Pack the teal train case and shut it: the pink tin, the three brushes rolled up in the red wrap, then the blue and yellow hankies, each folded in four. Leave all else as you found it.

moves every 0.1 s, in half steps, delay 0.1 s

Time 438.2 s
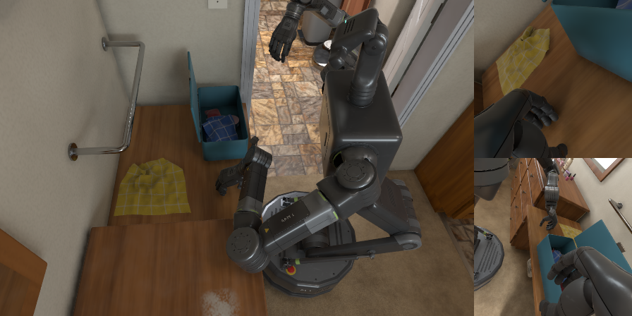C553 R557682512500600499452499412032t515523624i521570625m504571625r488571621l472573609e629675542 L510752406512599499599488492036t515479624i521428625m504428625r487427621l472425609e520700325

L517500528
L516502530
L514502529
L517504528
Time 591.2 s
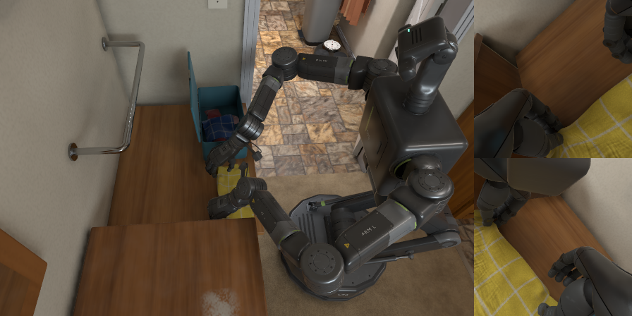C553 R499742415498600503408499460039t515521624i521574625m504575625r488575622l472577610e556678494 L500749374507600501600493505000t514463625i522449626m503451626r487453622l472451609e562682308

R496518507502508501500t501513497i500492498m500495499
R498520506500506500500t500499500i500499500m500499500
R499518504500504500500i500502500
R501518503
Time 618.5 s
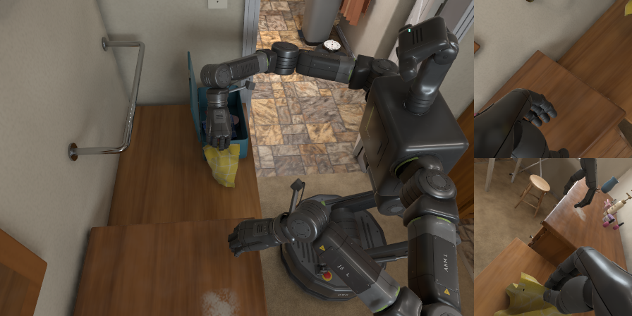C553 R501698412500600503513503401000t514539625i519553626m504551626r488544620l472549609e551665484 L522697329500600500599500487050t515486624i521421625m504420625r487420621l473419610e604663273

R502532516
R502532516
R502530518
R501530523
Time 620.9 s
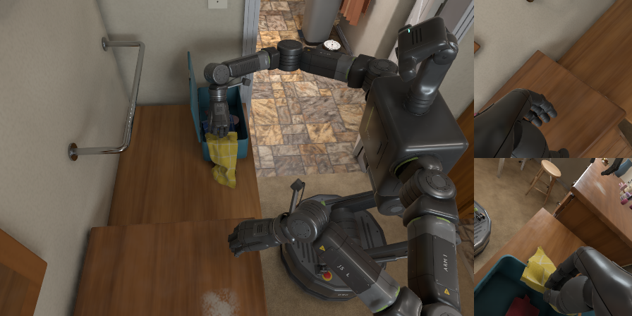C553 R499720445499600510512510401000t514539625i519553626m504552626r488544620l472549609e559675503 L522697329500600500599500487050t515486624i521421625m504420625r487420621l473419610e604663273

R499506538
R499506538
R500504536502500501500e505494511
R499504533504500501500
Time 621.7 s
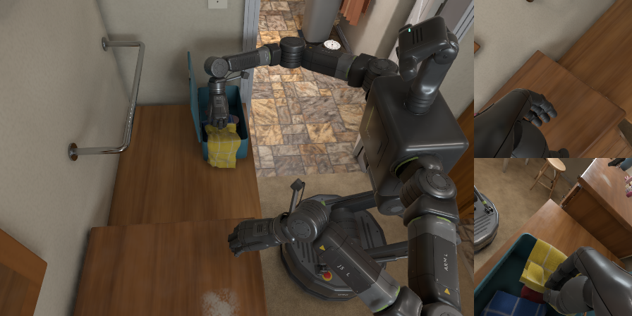C553 R498723458499599513512513402000t514539625i519553626m504552626r488544620l472549609e562674507 L522697329500600500599500487050t515486624i521421625m504420625r487420621l473419610e604663273

R502498501502500501500
hold
hold
hold
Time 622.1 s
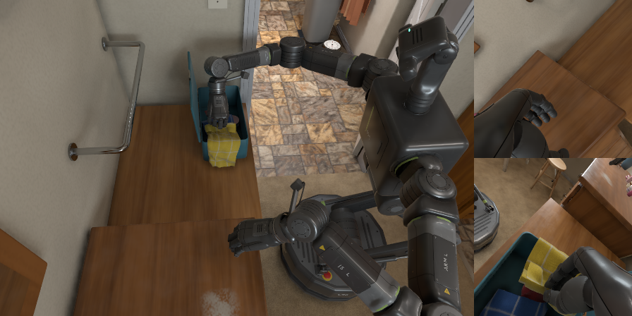C553 R498723458498599514512514402000t514539625i519553626m504552626r488544620l472549609e562674507 L522697329500600500599500487050t515486624i521421625m504420625r487420621l473419610e604663273

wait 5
R502500508
R500502514502500501500
R500504522503500499500
R499506523504498501500
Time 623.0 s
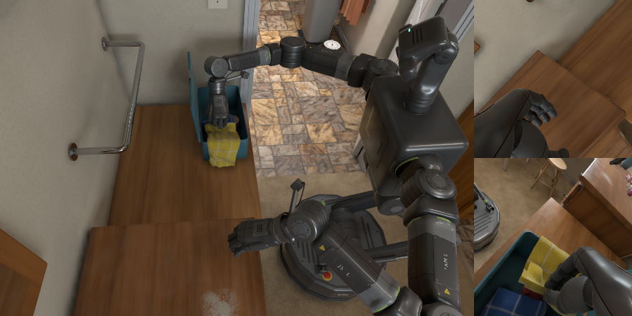C553 R498723459498599514512514402000t514539625i519553626m504552626r488544620l472549609e562674508 L522697329500600500599500487050t515486624i521421625m504420625r487420621l473419610e604663273

R498508525
R498508528504500501500
R498508528504500501500
R499508530506500502500
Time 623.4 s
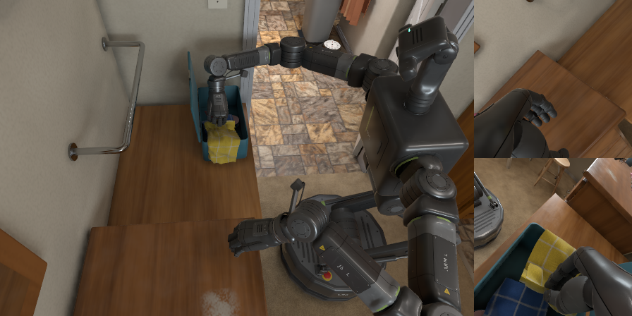C553 R497725464498599517513517402000t514539625i519553626m504552626r488544620l472549609e563675508 L522697329500600500599500487050t515486624i521421625m504420625r487420621l473419610e604663273

R499508530504500501500
R497508529504500501500
R497508529504500501500
R498508528504500501500
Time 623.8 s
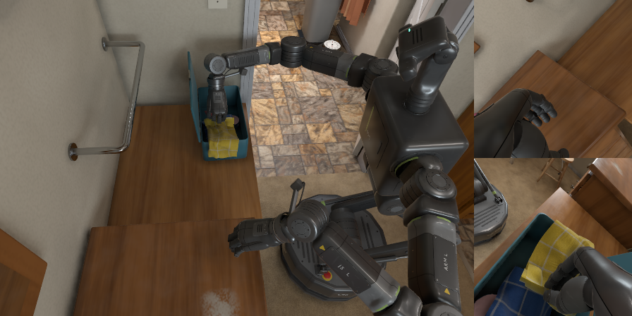C553 R496727470497598520513520403000t514539625i519553626m504552626r488544620l472549609e563675509 L522697329500600500599500487050t515486624i521421625m504420625r487420621l473419610e604663273

R498506528504498501500
R498506528504500501500
R498508528506500502500
R498508528506500502500
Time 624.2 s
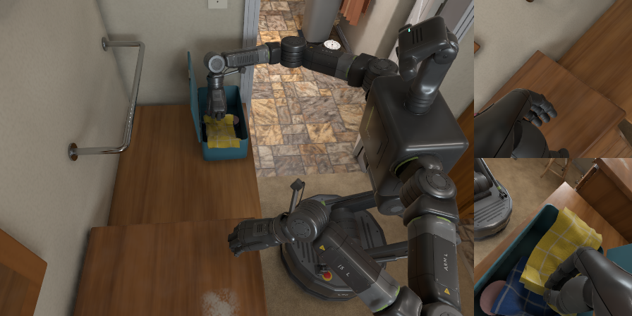C553 R496729476497597523513523404000t514539625i519553626m504552626r488544620l472549609e564675509 L522697329500600500599500487050t515486624i521421625m504420625r487420621l473419610e604663273

R498508528504500501500
R498506528504500501500e499494502
R498506525504500501500
R498504525506500502500
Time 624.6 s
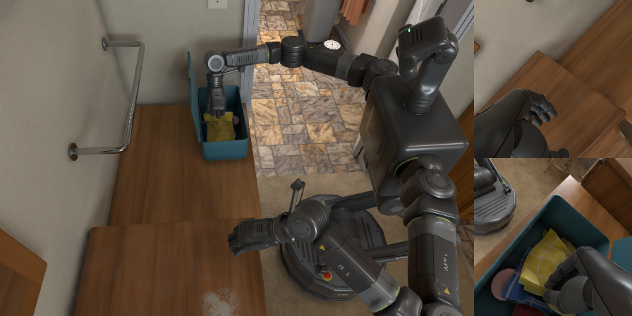C553 R495731482497596527513527405000t514539625i519553626m504552626r488544620l472549609e564675510 L522697329500600500599500487050t515486624i521421625m504420625r487420621l473419610e604663273

R499506523506500502500
R500506524506500502500
R499506523504500501500
R499506523504500501500
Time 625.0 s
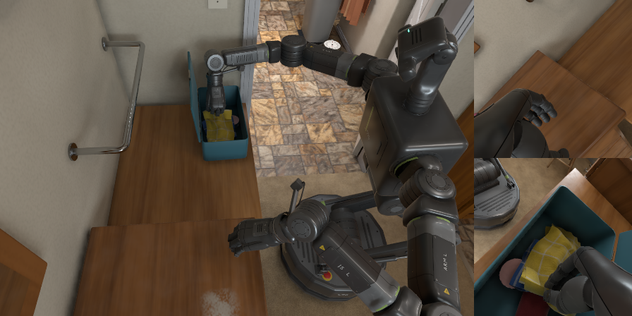C553 R494733487496595530513531406000t514539625i519553626m504552626r488544620l472549609e564675510 L522697329500600500599500487050t515486624i521421625m504420625r487420621l473419610e604663273

R499504519504500501500
R500502514504500501500
hold
hold
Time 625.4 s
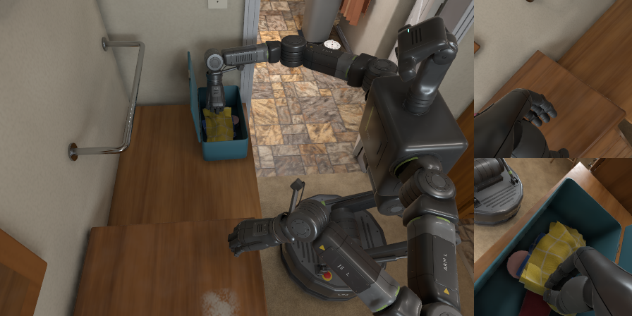C553 R494734491496594533513534407000t514539625i519553626m504552626r488544620l472549609e564675510 L522697329500600500599500487050t515486624i521421625m504420625r487420621l473419610e604663273

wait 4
R501498498
hold
hold
hold
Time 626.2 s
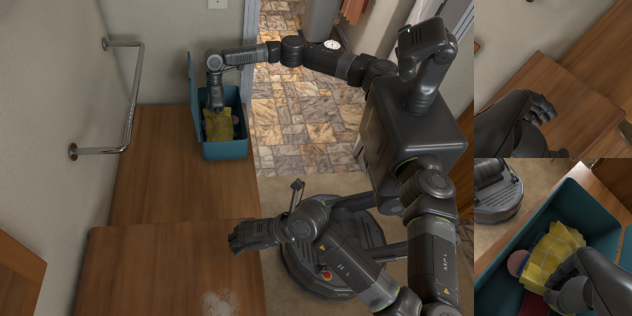C553 R493734491495594534513534407000t514539625i519553626m504552626r488544620l472549609e564675510 L522697329500600500599500487050t515486624i521421625m504420625r487420621l473419610e604663273

R503496499
R502492497496500499500
R502488497493500500500
R503488495493500500500
R503488495493500500500
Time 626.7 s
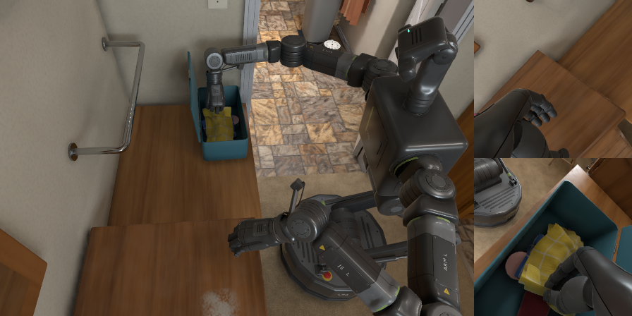C553 R493733490496595531513531406000t514539625i519553626m504552626r488544620l472549609e564675510 L522697329500600500599500487050t515486624i521421625m504420625r487420621l473419610e604663273

R502488494493500500500
R502488494494500498500
R503488492492500497500
R503488492491500499500
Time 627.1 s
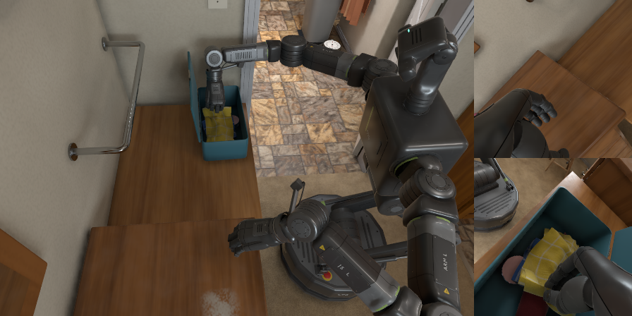C553 R494731489496596526513526404000t514539625i519553626m504551626r488544620l472549609e564675510 L522697329500600500599500487050t515486624i521421625m504420625r487420621l473419610e604663273

R504490493493502500500
R504490493493502500500
R503490492493500500500
R503492492493500500500
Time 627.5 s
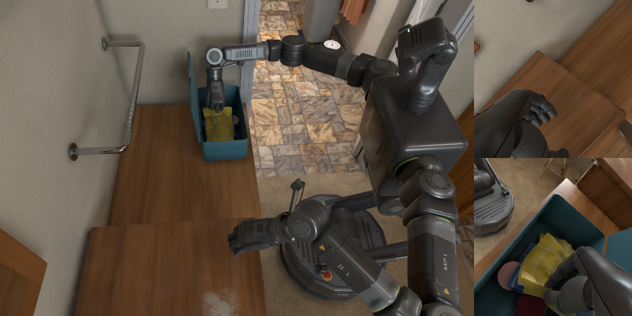C553 R494729487497598521512521403000t514539625i519553626m504551626r488544620l472549609e564675511 L522697329500600500599500487050t515486624i521421625m504420625r487420621l473419610e604663273

R504494491492500497500
R504492491492500497500
R504492491493500500500
R503492492493500500500
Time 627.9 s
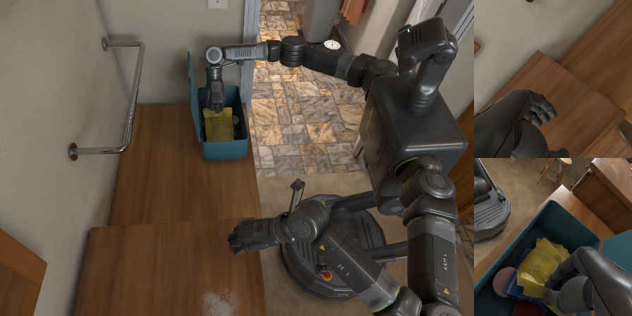C553 R494728485498599516513516402000t514539625i519553626m504551626r488544620l472549609e564675510 L522697329500600500599500487050t515486624i521421625m504420625r487420621l473419610e604663273

R503494492493500500500
R502494489493500500500
R504494491494500498500
R504494491494500498500
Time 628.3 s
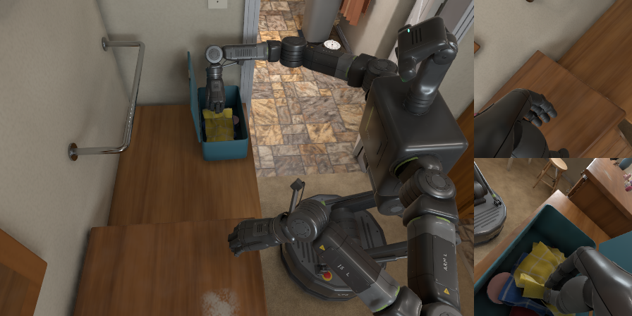C553 R494727482498599511513511401000t514539625i519553626m504551626r488544620l472549609e564676510 L522697329500600500599500487050t515486624i521421625m504420625r487420621l473419610e604663273

R502496489493500500500
R502496489493500500500
R502496489491500499500
R502496489491500499500
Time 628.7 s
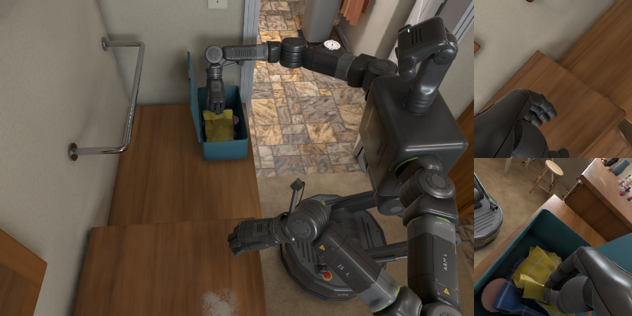C553 R495726480499600506513506401000t514539625i519553626m504551626r488544620l472549609e564677510 L522697329500600500599500487050t515486624i521421625m504420625r487420621l473419610e604663273

R502498489491500499500
R504498491493500500500
R504500491493500500500
R504500491491500499500
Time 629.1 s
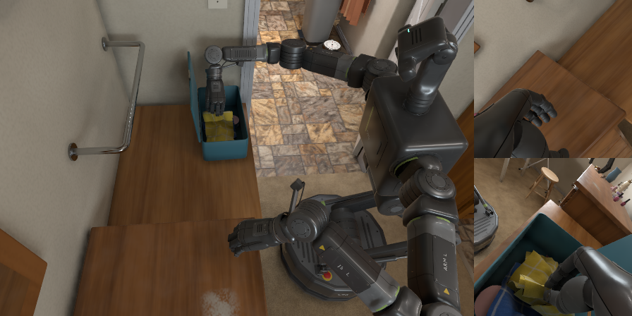C553 R495726478500600500513500401000t514539625i519553626m504551626r488544620l472549609e564678510 L522697329500600500599500487050t515486624i521421625m504420625r487420621l473419610e604663273

R502500489491500499500e498500496
R502498489491500499500
R502498489493500500500
R505500489491500499500
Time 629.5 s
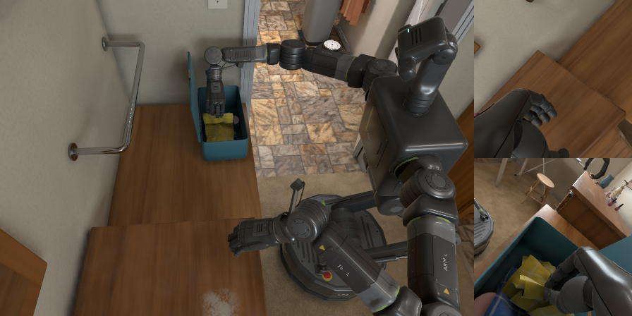C553 R495727475501600494513494401000t514539625i519553626m504551626r488544620l472549609e564678509 L522697329500600500599500487050t515486624i521421625m504420625r487420621l473419610e604663273

R504500491491500499500
R504500491491500499500
R502500489493500500500
R502502489493500500500
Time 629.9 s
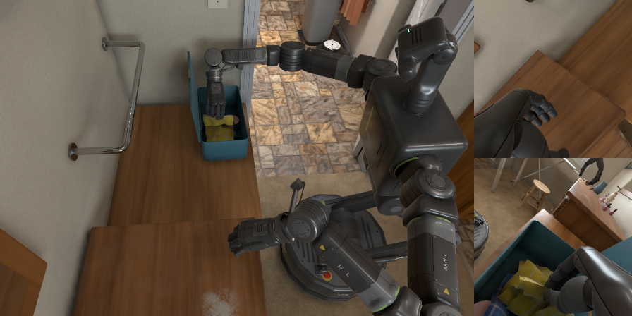C553 R496727473502599488512488402000t514539625i519553626m504551626r488544620l472549609e564680509 L522697329500600500599500487050t515486624i521421625m504420625r487420621l473419610e604663273

R504502491491500499500
R504500491491500499500
R503500492491500499500
R503504492493500500500
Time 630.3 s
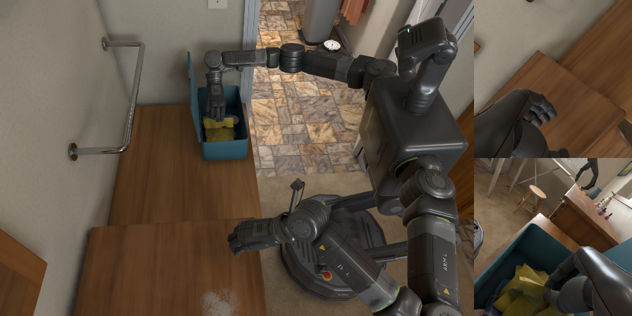C553 R496727470502598482512482402000t514539625i519553626m504551626r488544620l472549609e564681508 L522697329500600500599500487050t515486624i521421625m504420625r487420621l473419610e604663273

R504504491493500500500
R502502489493500500500
R502502489491500499500
R503506492491500499500
